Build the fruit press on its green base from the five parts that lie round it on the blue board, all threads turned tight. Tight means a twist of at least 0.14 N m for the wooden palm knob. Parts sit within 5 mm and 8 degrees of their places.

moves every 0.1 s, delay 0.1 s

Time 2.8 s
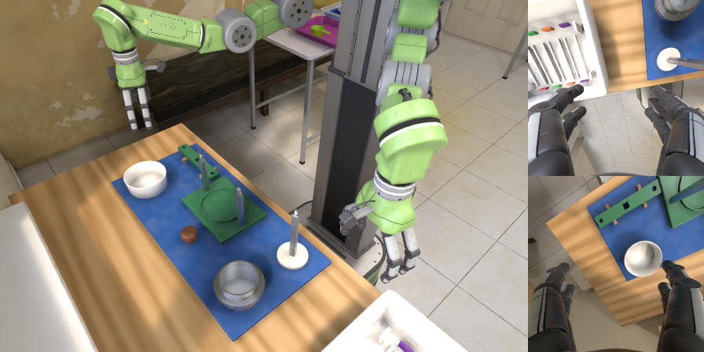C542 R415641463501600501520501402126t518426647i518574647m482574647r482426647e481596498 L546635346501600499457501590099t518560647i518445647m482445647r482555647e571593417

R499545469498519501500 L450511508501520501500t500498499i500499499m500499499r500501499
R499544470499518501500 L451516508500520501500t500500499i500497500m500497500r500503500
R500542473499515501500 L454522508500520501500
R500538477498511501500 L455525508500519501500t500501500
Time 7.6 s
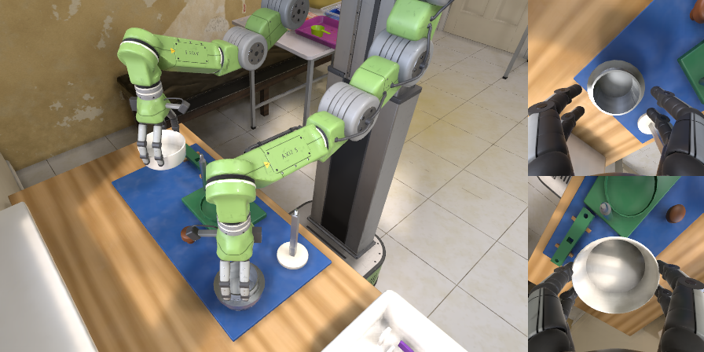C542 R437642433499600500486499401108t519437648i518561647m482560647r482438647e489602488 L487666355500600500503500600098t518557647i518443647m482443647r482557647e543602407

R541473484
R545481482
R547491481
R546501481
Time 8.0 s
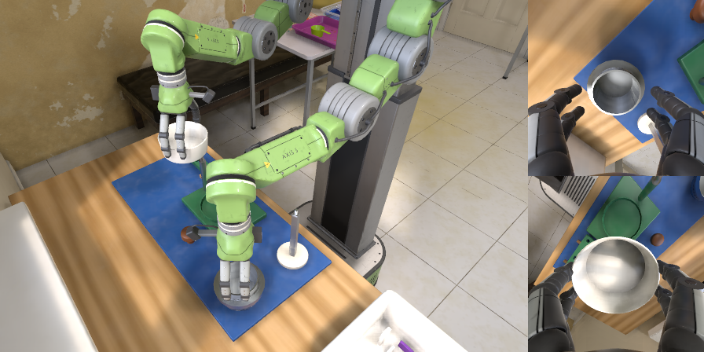C542 R455634426499600500486500401108t519437648i518561647m482560647r482438647e496597487 L487666355500600500503500600098t518557647i518443647m482443647r482557647e543603407

R544511482
R536525486
R525538490
R513546496
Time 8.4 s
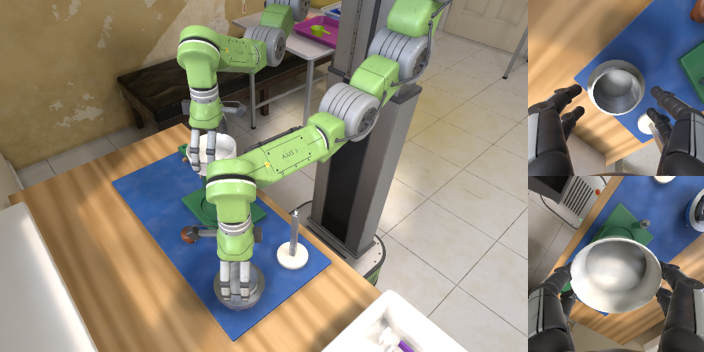C542 R470644419499600501486501401107t519437648i518560647m482560647r482440647e501605486 L487666355500600500503500600098t518557647i518443647m482443647r482557647e543603407

R505549500
R501547501
R500541501
R500530501
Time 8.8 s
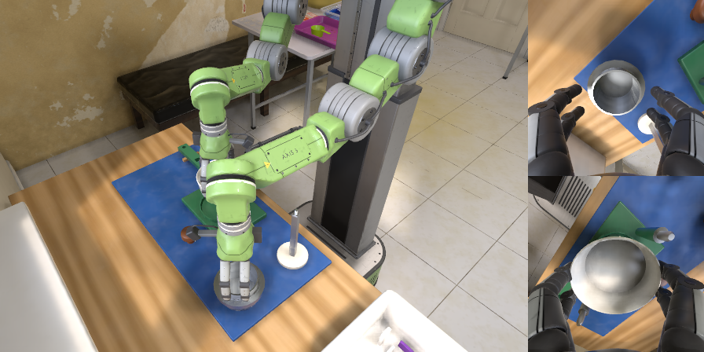C542 R472663419500600501486501401107t519437648i518561647m482560647r482440647e503614488 L487666355500600500503500600098t518557647i518443647m482443647r482557647e544603407

R500521502
R499510501
hold
R500500501
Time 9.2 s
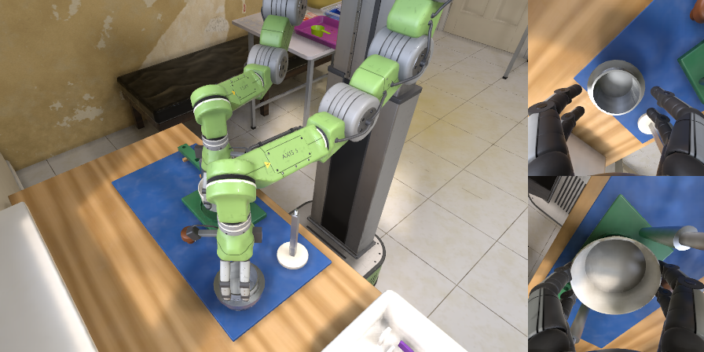C542 R471669419500600500486500401107t519437648i518561647m482560647r482439647e503616489 L487666355500600500503500600098t518557647i518443647m482443647r482557647e544603407

hold
hold
hold
R500505502
R500511502
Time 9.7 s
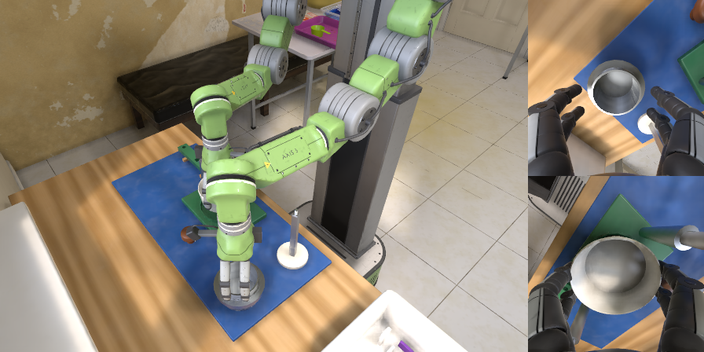C542 R471669419500600500486500401107t519437648i518561647m482560647r482439647e503616489 L487666355500600500503500600098t518557647i518443647m482443647r482557647e544603407

R500513502
R500511501
R500509501t499506501i501484502m501486502r501516502
R501507501t499505501i500488502m500490502r500512502
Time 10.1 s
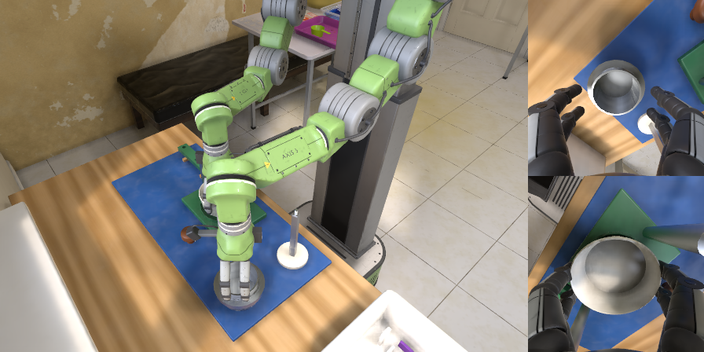C542 R471674419500600500486500401107t519437648i518561647m482560647r482439647e503617489 L487666355500600500503500600098t518557647i518443647m482443647r482557647e544603407

R501504501t500502501i500496501m500496501r500504501
Rt501500500i500501500m500501500r500499500
Rt500499500i500501500m500501500r500499500
Rt500498500i500502500m500502500r500498500
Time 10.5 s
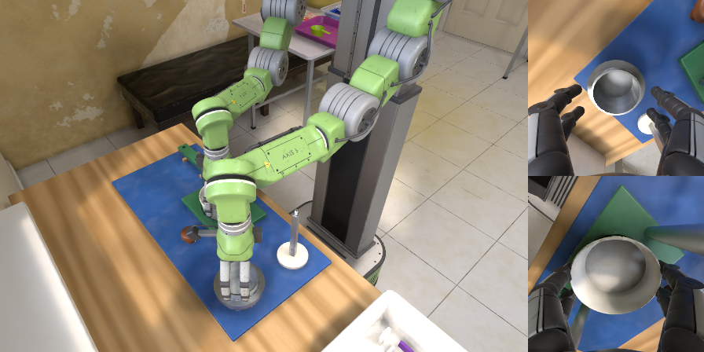C542 R471677419500600500486500401109t519436648i518561647m482561647r482439647e503618489 L487666355500600500503500600098t518557647i518443647m482443647r482557647e544603407

Rt500498500i500502500m500502500r500498500
Rt500495500i500506500m500506500r500494500
R500500501t500494500i500507500m500508500r500493500
Rt500496500r500494500
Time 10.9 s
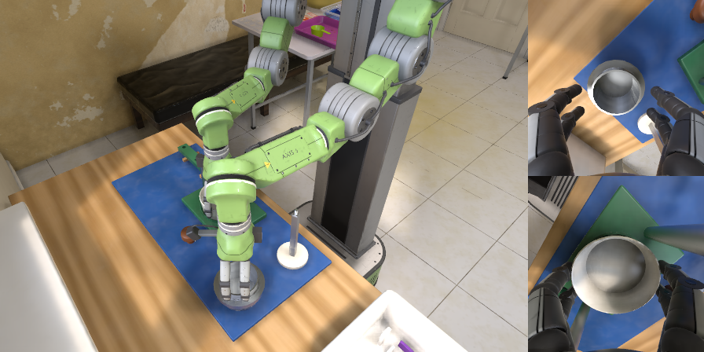C542 R471676419500600500486500401119t519432648i518567647m482566647r482434647e503618490 L487666355500600500503500600098t518557647i518443647m482443647r482557647e544603407

Rt499499499m500503499
R501498502500501500500i500501500 L500500501
R499489504500504500500 L500504501
R496479509500508500500t500504500i500498500m500498500r500502500 L500509501t500495500i500502500m500502500r500498500
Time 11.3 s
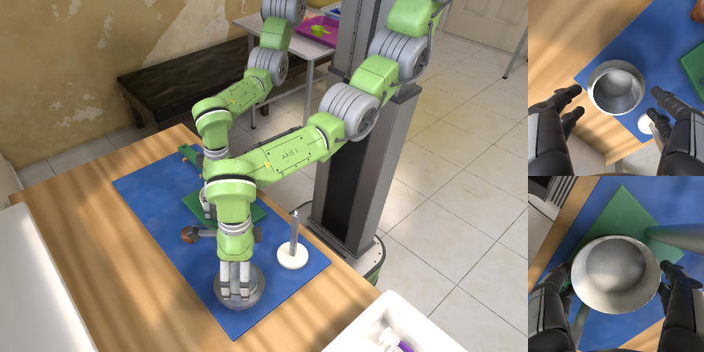C542 R471676419500600500485500401126t518429647i518571647m482570647r482429647e503617490 L487666355500600500503500600098t518557647i518443647m482443647r482557647e543603407

R487473522500513500500t500509500i500492500m500492500r500508500 L500512501t500490500i500508500m500508500r500492500
R478474534500518500500t500512500i500489500m500488500r500511500 L500513501t500487500i500511500m500511500r500489500
R466482537500520500500t500509500i500489500m500489500r500511500 L501512502t500491500i500512500m500512500r500488500
R460491535500520500500t500506500i500489500m500489500r500510500 L500509502i500511500m500511500r500489500
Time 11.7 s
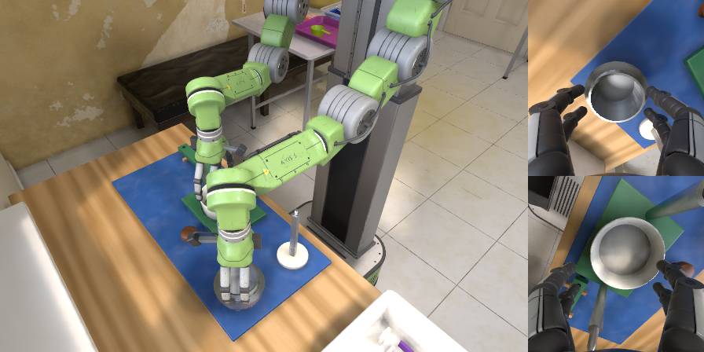C542 R464666429500600499465499406106t518440647i518562647m482561647r482438647e503617496 L486671355500600500503500600079t518547647i518451647m482451647r482549647e543604407

R466497540501520500500t500504500i500489500m500488500r500511500 L500505501t500506500i500502500m500502500r500498500
R478500546501520500500t500504500i500489500m500488500r500511500 Lt500501500i500507500m500506500r500494500
R491506552501520500500t500506500i500489500m500488500r500511500 Lt500496500i500513499m500513499r500487499
R498511553501519500500t500507500i500489500m500488500r500511500
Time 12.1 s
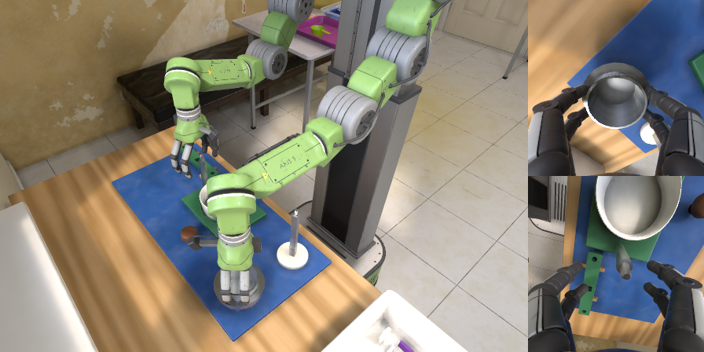C542 R452665446500600499439500421087t518446647i518549647m482547647r482451647e504619504 L486673355500600500503500600076t518548647i518456647m482456647r482545647e543604407

R496519546501516500500t500508500i500489500m500488500r500511500
R491524537501513500500t500509500i500490500m500495500r500510500
R490523524t500509500i500495500m500495500r500505500
R494518513t500509500i500496500r500504500
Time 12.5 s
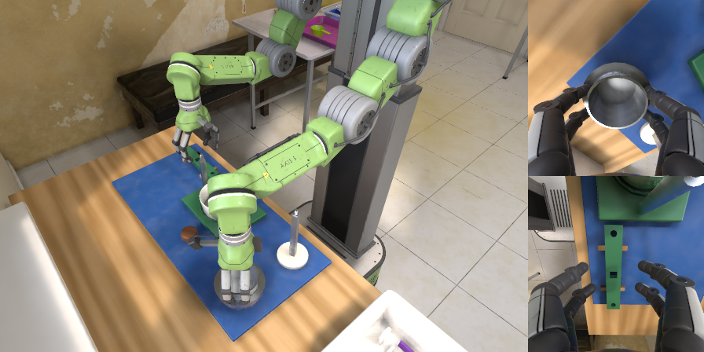C542 R449673464501600499424500435065t518456647i518537647m482536647r482463647e509621511 L486673355500600500503500600073t518546647i518457647m482457647r482545647e543604407

R498510505t500500499i500497499r500503499
R500503501500500501500t500503499i500491498m500492498r500509498
Ri500499500m500499500r500501500 Lm500510499
Rt500505500m500501500
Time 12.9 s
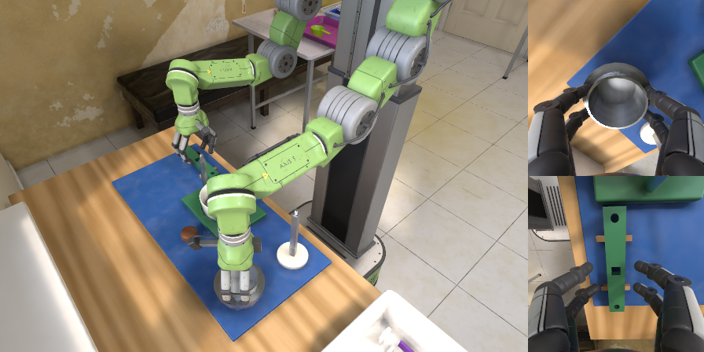C542 R448677466500600500423500436054t518461646i518531646m482531646r482469646e510622512 L486673355500600500503500600073t518546647i518457647m482457647r482545647e543604407

Rt500501500i500501500m500501500r500499500
Rt500503500i500502500m500502500r500498500
hold
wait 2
L497489504
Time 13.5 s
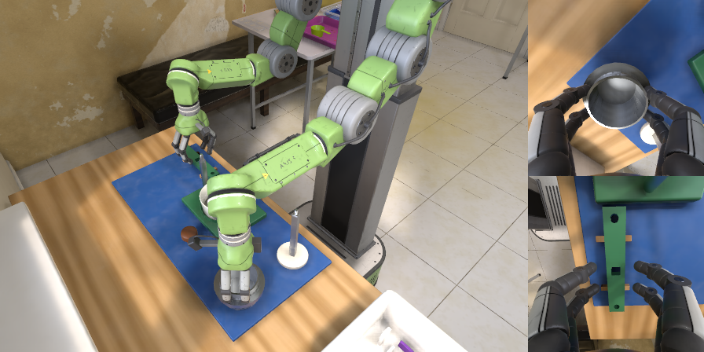C542 R448677466500600500424500436052t518466646i518534646m482533646r482466646e510622512 L486673355500600500503500600073t518546647i518457647m482457646r482545647e543604407

L492479509
L480473518500501500500
L470474528500502500500
L463475534
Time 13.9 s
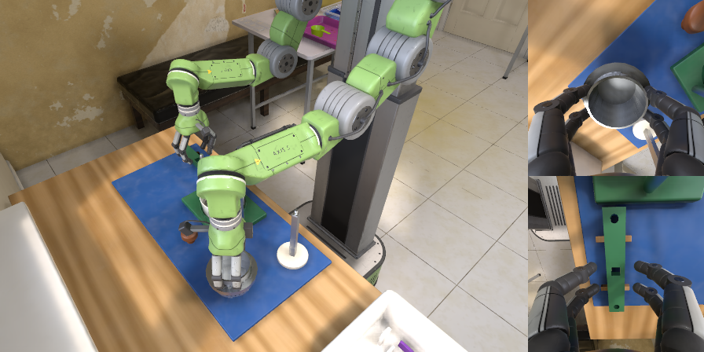C542 R448677466500600500424500436052t518466646i518534646m482534646r482466647e510622512 L478664362500600500505500600073t519546647i518457647m482457646r482545647e540601409

R500500501 L462479536500501500500
L464481538500501500500
L467482541501502500500
L472484544
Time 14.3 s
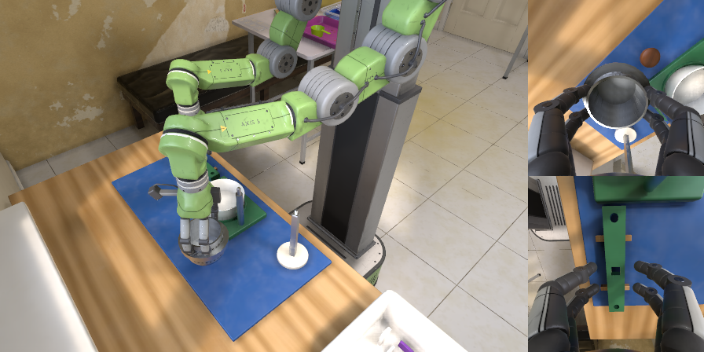C542 R448677466500600500424500436052t518466646i518534646m482534646r482466647e510622512 L463656378500600500507500600073t519546647i518457647m482457646r482545647e531595414

L478486548500501500500e489496518
L487488552500501501500
L497492554500502500500
L511496551501502500500
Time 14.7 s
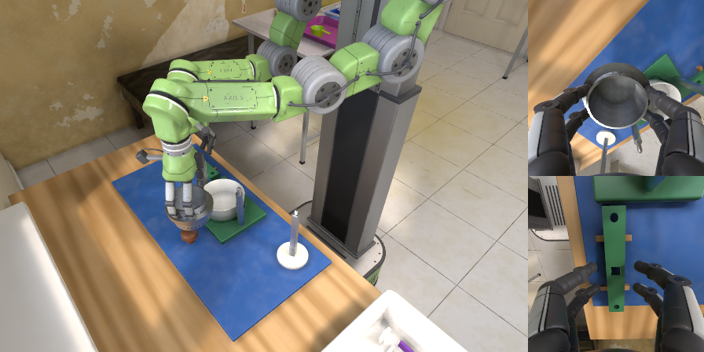C542 R448677466500600500424500436052t518466646i518534646m482534646r482466647e510622512 L456652399500600499509501600073t519546647i518457647m482457646r482545647e530595424

L523500547
L532504538501501500500
L534506529
Re499499499 L528508519e525513509
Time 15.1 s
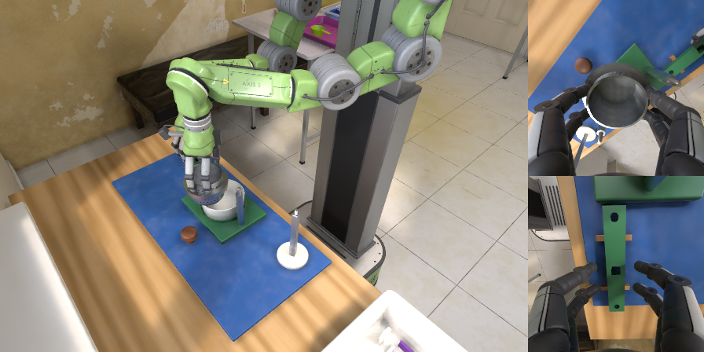C542 R448677466500600500424500436052t518466646i518534646m482534646r482466647e510622511 L467653416499600499510501599073t519546647i518457647m482457646r482545647e543600432

L518509512
L509507505
hold
L501499500
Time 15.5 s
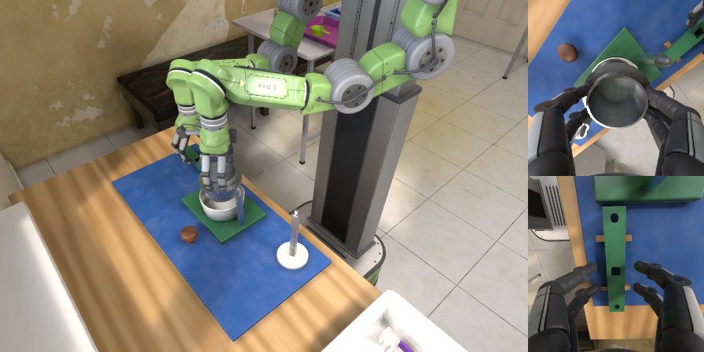C542 R448677466500600500424500436052t518466646i518534646m482534646r482466647e510622511 L472656419500600500510500599073t519546647i518457647m482457646r482545647e547603434

hold
hold
hold
L502499500
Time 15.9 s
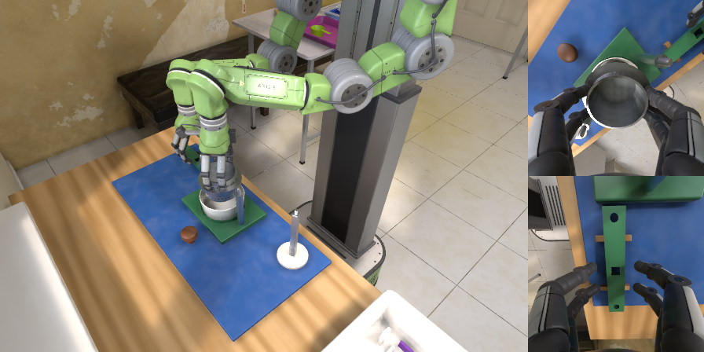C542 R448677466500600500424500436052t518466646i518534646m482534646r482466647e510622511 L472655419500600500510500599073t519546647i518457647m482457646r482545647e547602433

L502499500
L502499500
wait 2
L500505500
L500512500
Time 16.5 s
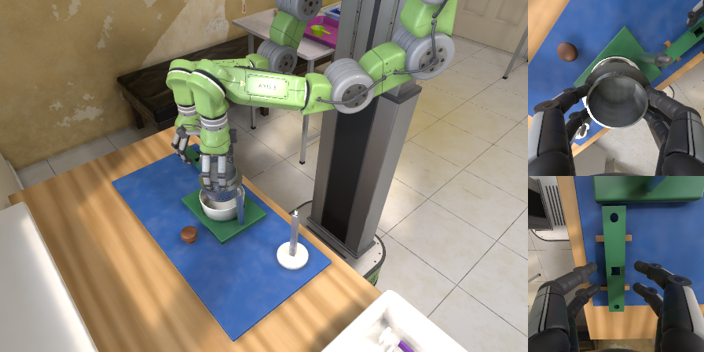C542 R448677466500600500424500436052t518466646i518534646m482534646r482466647e510622511 L472656419500600500510500599073t519546647i518457647m482457646r482545647e547603434

L500517500
L500519500
L501518500
L502516501
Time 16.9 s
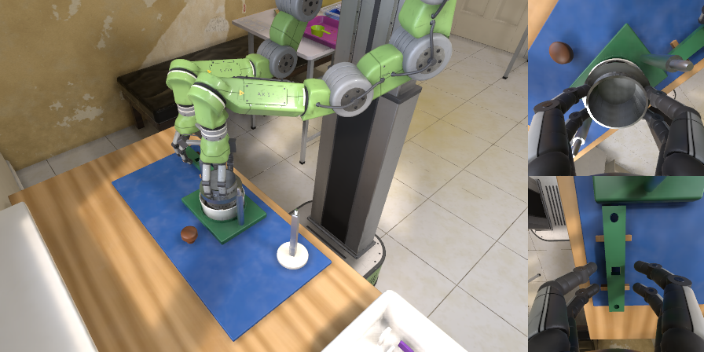C542 R448677466500600500424500436052t518466646i518534646m482534646r482466647e510622511 L471663419500600500510500599073t519546647i518457647m482457646r482545647e547605433

L501511501
L501508500t500497500i500508500m500508500r500490500
L501504500t500499500i500503500m500503500r500497500
L501502500t500501500i500499500m500499500r500501500
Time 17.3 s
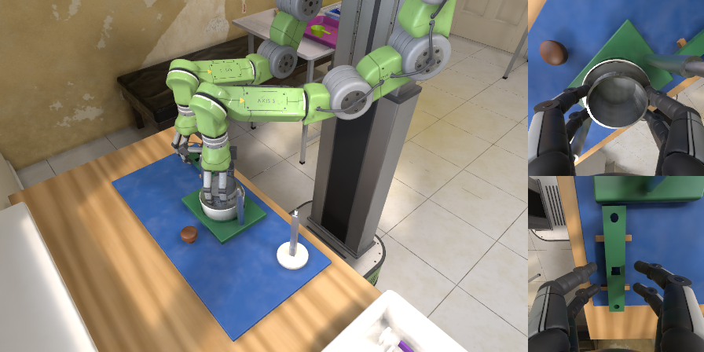C542 R448677466500600500424500436052t518466646i518534646m482534646r482466647e510622511 L472668419500600500510500599073t519546647i518457647m482457647r482546647e547607434

Lt500502500i500499500m500499500r500501500
Lt500502500i500498500m500498500r500502500
Lt500503500i500497500m500497500r500502500
Lt500505500i500493500m500493500r500506500
Lt500507500i500490500m500490500r500507500
Lt500504500
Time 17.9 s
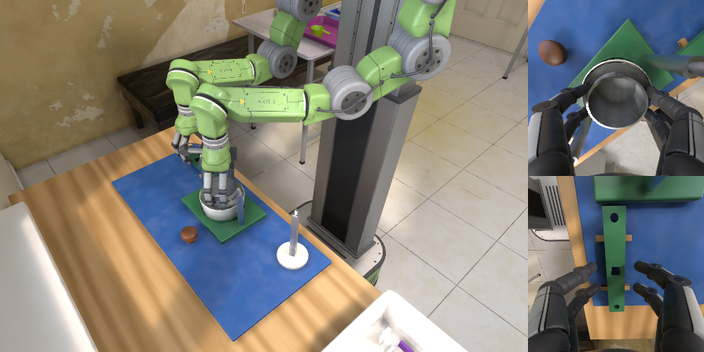C542 R448677466500600500424500436052t518466646i518534646m482534646r482466647e510622511 L471669419500600500510500599084t519552647i518451647m482451647r482551647e547607433

Lt500502500
hold
L502496501500501500500
L501486501500502500500
L501473500500503500500t500493500i500504500m500504500r500496500
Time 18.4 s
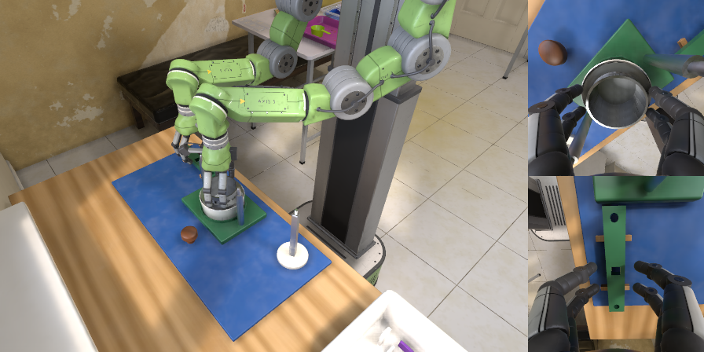C542 R448677466500600500424500436052t518466646i518534646m482534646r482466647e510622511 L472668419500600500511500599094t519555647i518445647m482445647r482555647e548607434

L501458500500505500500t500488500i500509500m500509500r500491500
L503449498500507500500t500487500i500512500m500512500r500488500
L509447493500507500500t500493500i500512500m500512500r500488500
L519454485500507499500t500497500i500512500m500512500r500488500
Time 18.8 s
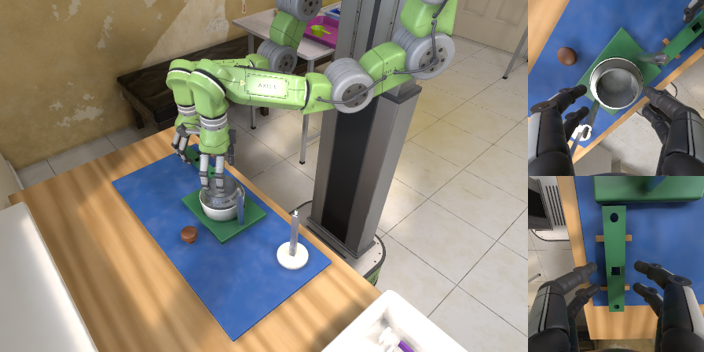C542 R448677466500600500424500436052t518466646i518534646m482534646r482466647e510622511 L472650418499600500519500598072t519543647i518454647m482454647r482546647e548599433

L531469476500507499500t500498500i500512500m500512500r500488500e517490495
L540483468500507499500t500496500i500512500m500512500r500488500e524496495
L544494464500507499500t500492500i500512500m500512500r500488500e527500497
L545499464500507499500t500488500i500505500m500505500r500495500
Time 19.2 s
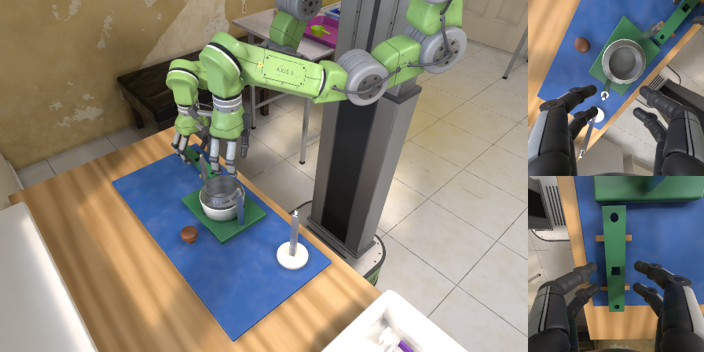C542 R448677466501600500424500436052t518466646i518534646m482534646r482466647e510621511 L485638408499600500529501596055t519539647i518468647m482468647r482532647e558597432

L545501464500507498500t500488500i500505500m500505500r500495500
L545500464500507499500t500498499i500504499m500504499r500496499
L545500464500507499500t500496499i500511498m500511498r500489498
L544501465499507499500t500496500i500502500m500502500r500498500
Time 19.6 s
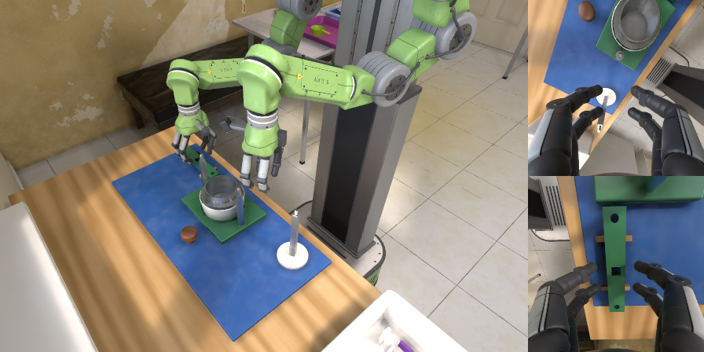C542 R448677466500600500424500436052t518466646i518534646m482534646r482466647e510622511 L501638394499600500537500593038t519528647i518474647m482474647r482526647e565598432

L541502468499505499500t500495499i500503499m500502499r500497499
L535504473500503499500t500500501i500497501m500497501r500503501
L525507481t500499501
L515508489499501499500t500499501m500498501
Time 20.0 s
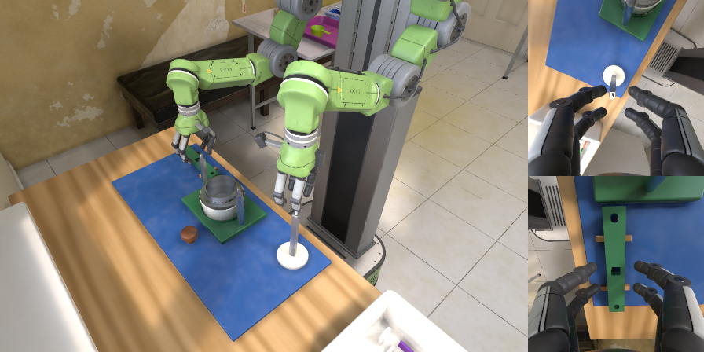C542 R448677466500600500424500436052t518466646i518534646m482534646r482466647e510622511 L518639381499600501544500590030t519525646i518479646m482478646r482521646e571599432

L507505496
hold
hold
hold
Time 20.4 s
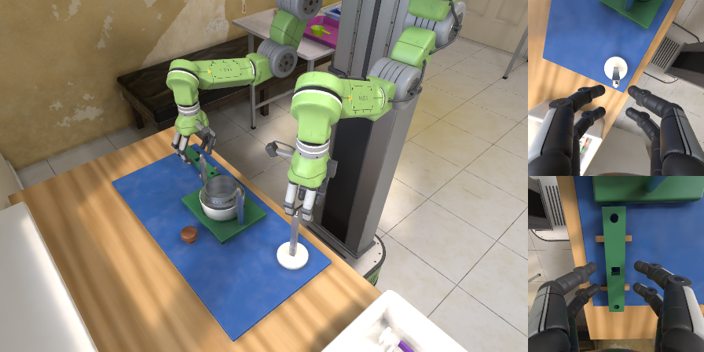C542 R448677466500600500424500436052t518466646i518534646m482534646r482466647e510622511 L522641378500600500545500590031t519524647i518477647m482476647r482523647e572601432

hold
hold
L500500501
hold
hold
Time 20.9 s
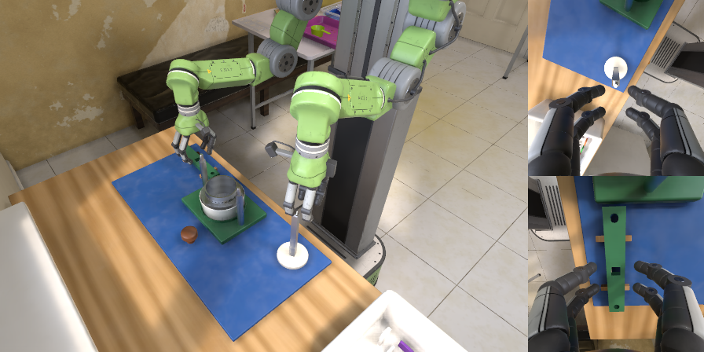C542 R448677466500600500424500436052t518466646i518534646m482534646r482466647e510622511 L521641378500600500545500590031t519524647i518477647m482476647r482523647e572601432

L500507500
L500515500t500496499i500503500m500503500r500497500
L500520500t500494499i500505500m500505500r500495500
L501521500t500494500
